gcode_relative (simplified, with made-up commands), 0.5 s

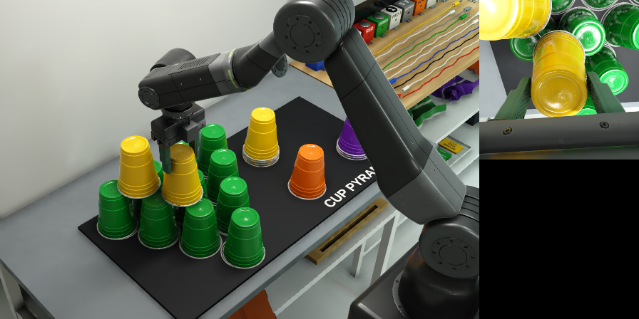R 638 129 228, 0 0 -100, 0 -100 0, 66. Base. Camera -198 806 1143, 53 -55 -65, -70 -71 2

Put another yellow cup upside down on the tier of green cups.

G91 G1 X-0.1 Y0.0 Z-2.5 A0.0 B0.0 C0.0 S86.2
